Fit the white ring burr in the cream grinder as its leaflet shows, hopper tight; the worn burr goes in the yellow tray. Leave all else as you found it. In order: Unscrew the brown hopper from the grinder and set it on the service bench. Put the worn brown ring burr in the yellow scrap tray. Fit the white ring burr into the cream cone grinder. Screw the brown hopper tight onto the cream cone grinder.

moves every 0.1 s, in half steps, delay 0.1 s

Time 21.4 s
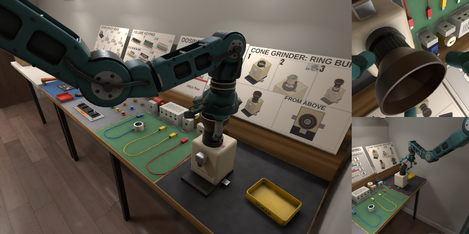C530 R528578385511580559514440579100t500442652i551529653m450529653e464532341

R496502502503608499500
R497502505503608499500
R499500504500608500500
R499500504499608502500
R501498506501608503500
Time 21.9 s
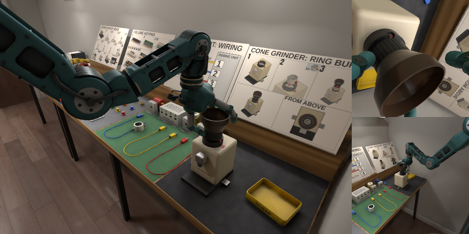C530 R528579385557579523573439530100t500442652i551529653m450529653e453538345

R502500504501610503500
R503498502501608503500
R502498504502606504500
R502498504503602502500
R502498501502596501500
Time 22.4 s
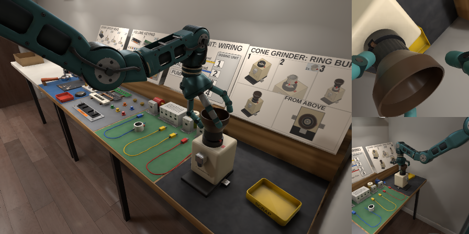C530 R529578385549580466566440454100t500442652i551529653m450529653e460527357

R500500500502566501500
R500500500503528499500
hold
R499500497500500500500
hold
